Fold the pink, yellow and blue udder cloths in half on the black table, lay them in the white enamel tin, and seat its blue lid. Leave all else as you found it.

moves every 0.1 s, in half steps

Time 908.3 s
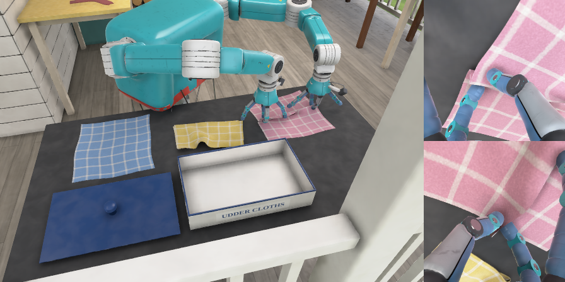C543 R539678465500600499504499400000t500504622i575500621m500517622r425500622e488595423 L588678483500600500503500400010t500499623i596500609m500476624r407500611e577617553

Lt500493496i498500501m500513495r498500498
Lt500488492i496500504m500519491r501500501
Lt500488492i495500504m500519491r504500503
Li495500504r505500503
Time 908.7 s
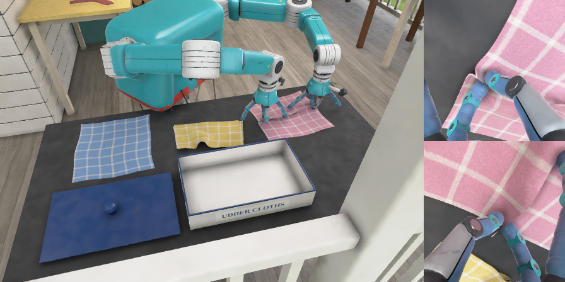C543 R539678465500600499504499400000t500504622i575500621m500517622r425500622e488595423 L588678482500600500503500400000t500496621i592500612m500482621r410500614e577617553

Li495500504r505500503
Li495500504r506500504
Li494500504r506500503
R499494502 L500490500r506500503
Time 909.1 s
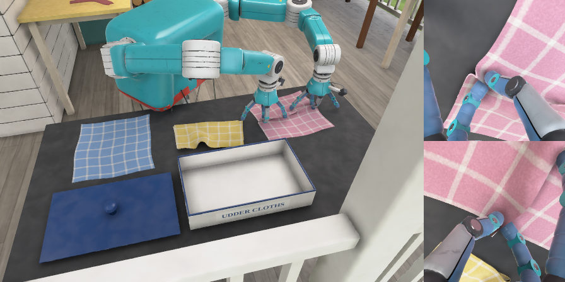C543 R539678465500600499504499400000t500504622i575500621m500517622r425500622e488595423 L589678482500600500503500400000t500496621i585500617m500482621r418500618e577617553

R498488507 L500480498500498500500i496500502r506500503
R495478512500498500500 L500466492i496500502r505500503
R494468516500496500500 L503460487500496500500i495500503r505500502
R494462518500496500500 L502456483500496500500i495500503
